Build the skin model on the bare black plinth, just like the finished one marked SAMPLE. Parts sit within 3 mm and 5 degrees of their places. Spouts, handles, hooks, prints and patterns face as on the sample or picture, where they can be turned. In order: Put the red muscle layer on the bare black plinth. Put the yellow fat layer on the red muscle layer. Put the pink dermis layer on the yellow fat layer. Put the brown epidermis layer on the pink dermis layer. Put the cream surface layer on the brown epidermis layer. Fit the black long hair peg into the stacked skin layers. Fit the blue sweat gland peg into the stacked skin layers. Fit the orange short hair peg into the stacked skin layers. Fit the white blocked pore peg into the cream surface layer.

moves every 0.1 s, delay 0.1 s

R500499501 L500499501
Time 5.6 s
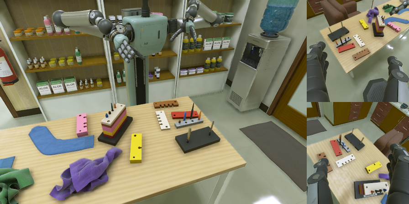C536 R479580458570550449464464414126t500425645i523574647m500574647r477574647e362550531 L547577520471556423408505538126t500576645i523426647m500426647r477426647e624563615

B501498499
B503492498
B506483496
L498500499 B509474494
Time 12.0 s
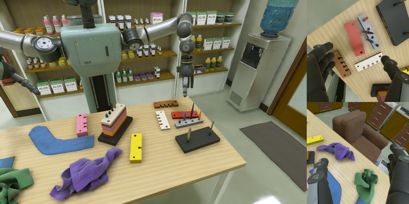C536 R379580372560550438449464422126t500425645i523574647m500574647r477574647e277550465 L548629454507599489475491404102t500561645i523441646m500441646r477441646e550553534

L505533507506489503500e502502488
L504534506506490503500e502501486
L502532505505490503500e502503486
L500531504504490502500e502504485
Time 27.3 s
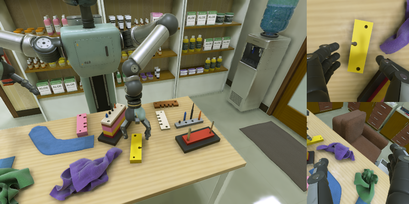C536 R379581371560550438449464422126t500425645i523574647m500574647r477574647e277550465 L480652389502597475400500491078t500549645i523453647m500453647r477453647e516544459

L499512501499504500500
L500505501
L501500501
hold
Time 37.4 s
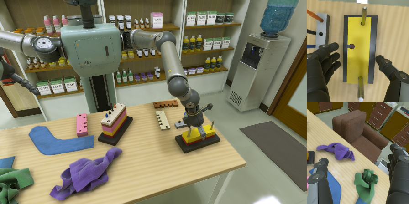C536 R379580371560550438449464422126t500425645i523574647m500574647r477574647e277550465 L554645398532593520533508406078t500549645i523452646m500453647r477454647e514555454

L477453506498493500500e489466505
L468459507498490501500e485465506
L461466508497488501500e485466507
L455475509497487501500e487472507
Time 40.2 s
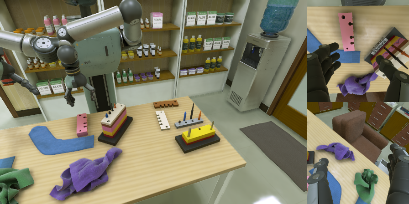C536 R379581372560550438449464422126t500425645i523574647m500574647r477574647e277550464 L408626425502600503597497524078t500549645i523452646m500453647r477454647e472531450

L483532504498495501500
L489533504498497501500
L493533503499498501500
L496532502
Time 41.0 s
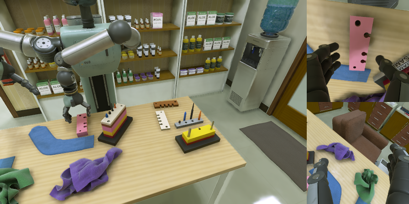C536 R379581371560550438449464422126t500425645i523574647m500574647r477574647e277550464 L400654426501600500595499532078t500549645i523452646m500453647r477454647e464548441

L501505502
hold
hold
L501504501i500502500m500501500r500501500
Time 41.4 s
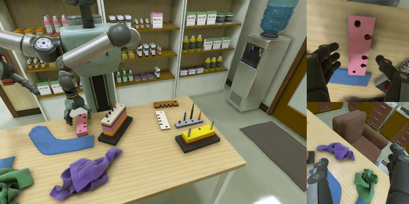C536 R379581372560550438449464422126t500425645i523574647m500574647r477574647e277550464 L400656426501600500595499532078t500549645i523452646m500453647r477454647e464549441

L501510501501500501500t500496500i500505500m500505500r500504500
L500515501t500493500i500509500m500508500r500508500
L501517501t500489500i500511500m500511500r500510500
L501514502t500490500i500512500m500511500r500511500
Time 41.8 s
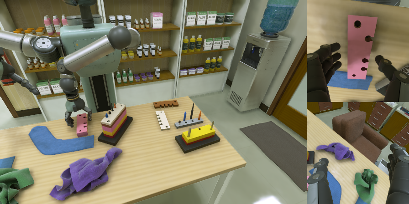C536 R379581371560550438449464422126t500425645i523574647m500574647r477574647e277550464 L400661426500600501595499532069t500545645i523458646m500458647r477459647e464553440

L501509501500500500500t500490500i500512500m500512500r500512500
L501505501t500490500i500510500m500511500r500511500
Lt500490500i500505500m500505500r500506500
Lt500497499i500501500m500501499r500502499
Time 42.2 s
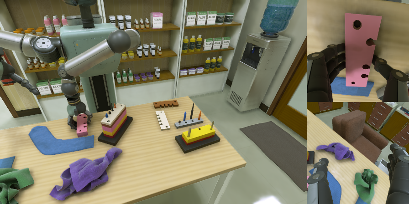C536 R379580372560550438449464422126t500425645i523574647m500574647r477574647e277550464 L400665426500600501595499532048t500536645i523470647m500470647r477470647e463555439

Lt500491498i500504499m500504499r500505498
Lt500484496i500508498m500508498r500509497
Lt500482496i500509498m500510498r500510498
Lt500482496i500510498m500510498r500511498
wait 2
L500489501
L500477501
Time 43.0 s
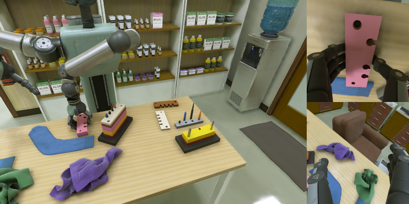C536 R379581371560550438449464422126t500425645i523574647m500574647r477574647e277550464 L400664426500600501595499532047t500535645i523470646m500470647r477470647e464554439

L501464501
L501453502e506471510
L501447502e505468512
L503445501e507469513
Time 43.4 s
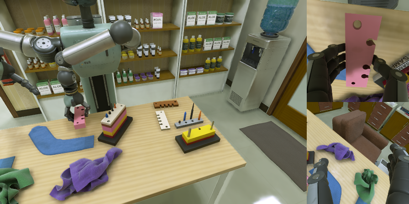C536 R379580372560550438449464422126t500425645i523574647m500574647r477574647e277550464 L401644426500600501595499532047t500535645i523470646m500470647r477470647e467543443

L507448500501498500500e509472514
L513449499501496500500e513472516
L523453498500493500500e517466522
L533458497500491500500e523469523
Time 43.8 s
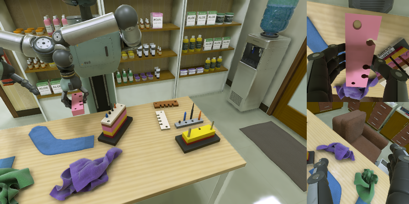C536 R379581371560550438449464422126t500425645i523574647m500574647r477574647e277550464 L406623425500600501593499538047t500535645i523470646m500470647r477470647e474529451

L542468496500488500500e530481519
L547480494500486500500e532486518
L551490493500485499500e531487519
L552497493500485499500e532495516
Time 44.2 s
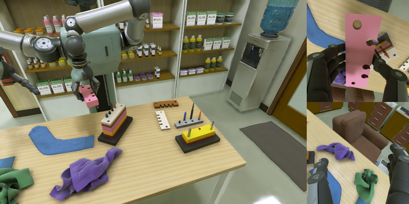C536 R379580371560550438449464422126t500425645i523574647m500574647r477574647e277550464 L426613422500600501583499556047t500535645i523470646m500470647r477470647e489521460

L553502494500485500500e534503513
L553505494500485500500e533506512
L553506493500484499500e530507512
L553506493500484499500e528508512
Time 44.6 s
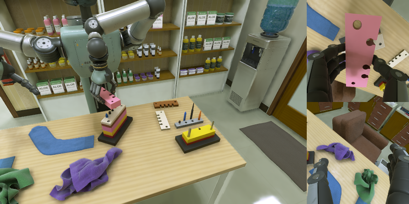C536 R379580372560550438449464422126t500425645i523574647m500574647r477574647e277550465 L450615418500600502567499574047t500535645i523470646m500470647r477470647e504524466

L552505493499485499500e527507513
L552505493499485500500e525507513
L553505494500484500500
L553506494500485499500
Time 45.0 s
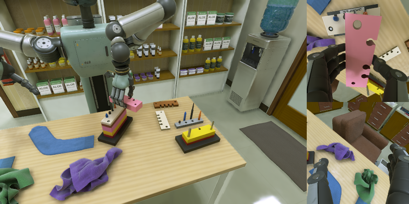C536 R379580372560550438449464422126t500425645i523574647m500574647r477574647e277550465 L472618414500600502548499588047t500535645i523470646m500470647r477470647e516527472

L554506493499485499500
L552505493499485500500
L552505494500485500500e513507509
L553506494500485499500e510507507
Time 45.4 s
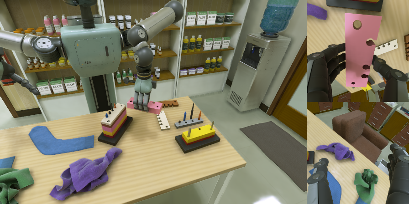C536 R379580371560550438449464422126t500425645i523574647m500574647r477574647e277550465 L496621410499600501527499596047t500535645i523470646m500470647r477470647e524531476

L552505493499485499500e510508505
L553505493499484499500e509509502
L553506493500484499500e506510499
L551506494500485500500e504511496
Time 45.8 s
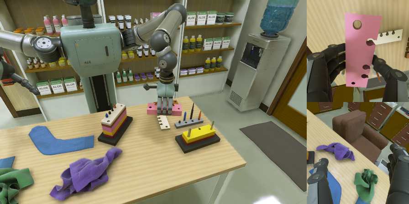C536 R379580372560550438449464422126t500425645i523574647m500574647r477574647e277550465 L519624406500600501503499600047t500535645i523470646m500470647r477470647e528535478

L551505494500485500500e502511494
L550505494500485499500e500511491
L547506494499487499500e499512488
L544507494499487499500e497514485
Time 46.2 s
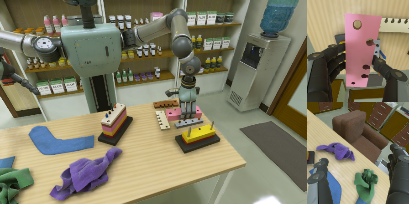C536 R379580371560550438449464422126t500425645i523574647m500574647r477574647e277550465 L541627402500600501481499598047t500535645i523470646m500470647r477470647e529540475

L541507495500488499500e494515483
L536506496500490499500
L525506497500493499500
L516506499500495500500
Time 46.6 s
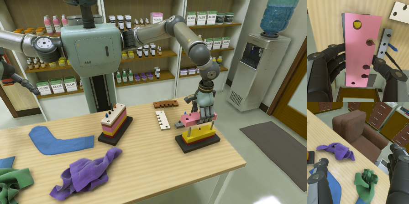C536 R379580371560550438449464422126t500425645i523574647m500574647r477574647e277550465 L556630400500600501466499594047t500535645i523470646m500470647r477470647e527547468

L508503500499497500500
L502500501499499499500
hold
hold
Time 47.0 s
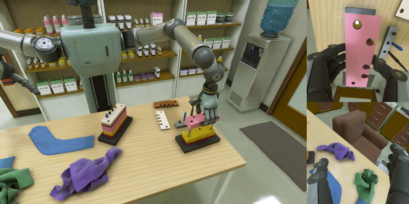C536 R379580372560550438449464422126t500425645i523574647m500574647r477574647e277550465 L558631399501600501464500593047t500535645i523470646m500470647r477470647e527548467

hold
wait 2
L499500502
hold
hold
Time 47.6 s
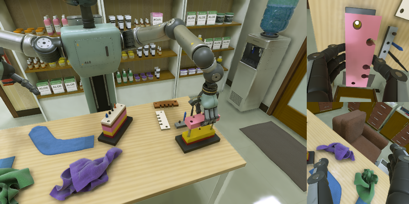C536 R379580372560550438449464422126t500425645i523574647m500574647r477574647e277550465 L558632399501600501464500593047t500535645i523470646m500470647r477470647e527548467

hold
L500502501500500502500
L500506501
L500508501499500501500
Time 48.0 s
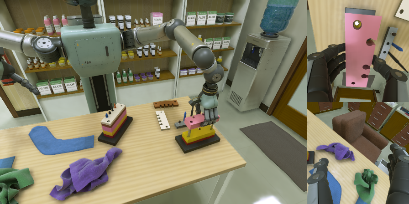C536 R379580372560550438449464422126t500425645i523574647m500574647r477574647e277550465 L558633399499600501464499593047t500535645i523470646m500470647r477470647e527549466

L500508501499500501500
L500513502
L500519501
L500524501
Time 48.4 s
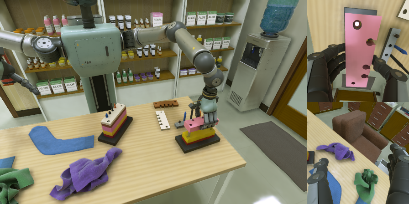C536 R379580372560550438449464422126t500425645i523574647m500574647r477574647e277550465 L558640399498600500464499593047t500535645i523470646m500470647r477470647e528553467

L500523501
L500518502
L499511502
L499504502
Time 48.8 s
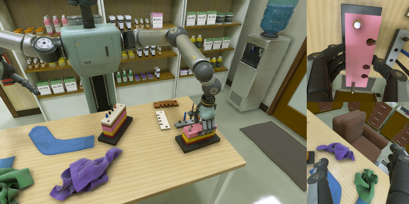C536 R379580371560550438449464422126t500425645i523574647m500574647r477574647e277550465 L558648399498600500464499593047t500535645i523470646m500470647r477470647e530557467

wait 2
L500499501t500491498i500505499m500505499r500505499
Lt500499500i500501500m500501500r500501500
Lt500501500i500499500m500499500r500499500
hold
Lt500501500i500499500m500499500r500499500
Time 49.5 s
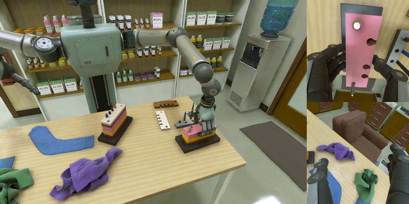C536 R379580372560550438449464422126t500425645i523574647m500574647r477574647e277550465 L558648399498600500464499593051t500537645i523468647m500468647r477468647e530558467

Li500498500m500498500r500499500
Lt500504500i500495500m500495500r500495500
Lt500509500i500491500m500491500r500490500
Lt500511500i500488500m500488500r500488500
Lt500510500i500489500m500489500r500488500
Lt500506500
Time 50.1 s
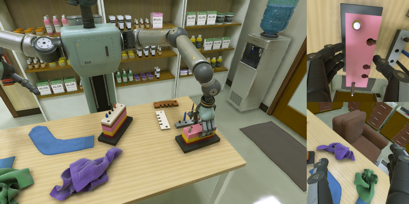C536 R379580372560550438449464422126t500425645i523574647m500574647r477574647e277550465 L558648399498600500464499593069t500545645i523459647m500459647r477459647e530558467

Lt500502500i500496500r500496500
Lm500498500
hold
L500495502
L499486504
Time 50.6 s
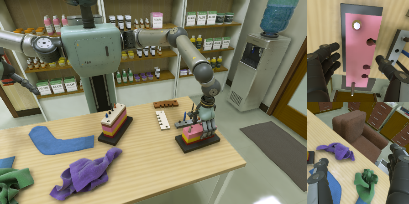C536 R379580372560550438449464422126t500425645i523574647m500574647r477574647e277550465 L558648399498600500464499593077t500548645i523454647m500453647r477453647e530557467

L495475511500501500500e503481511
L490469522e510474525
L485472533500502500500e517475539
L481482542500503500500e522483548
